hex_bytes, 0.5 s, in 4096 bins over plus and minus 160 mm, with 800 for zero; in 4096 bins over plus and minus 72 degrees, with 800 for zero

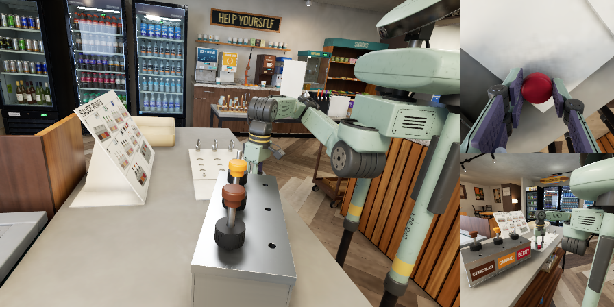R 105 365 739, 0 100 0, 57 0 82, 34. Base. Camera 397, 3 34 94, 100 -8 0

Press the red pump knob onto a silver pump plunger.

8007FE711800800800FFF800800800
